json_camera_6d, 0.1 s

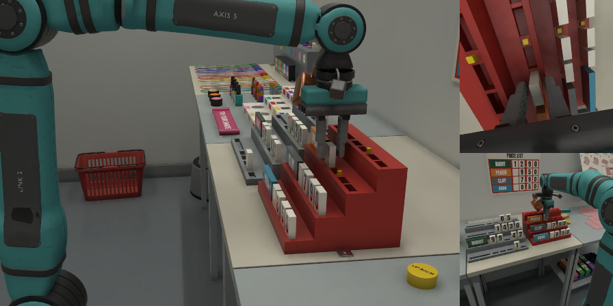R 188 -4 968, 1 95 31, -99 4 -10, 26. Camera 432, -1 -95 -31
{"arm": {"position": [0.188, -0.004, 0.968], "rotation": [0.106, 0.307, -0.946, -0.994, 0.041, -0.098], "gripper": 0.026}}

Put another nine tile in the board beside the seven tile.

{"arm": {"position": [0.187, -0.030, 0.964], "rotation": [0.106, 0.307, -0.946, -0.994, 0.043, -0.097], "gripper": 0.026}}
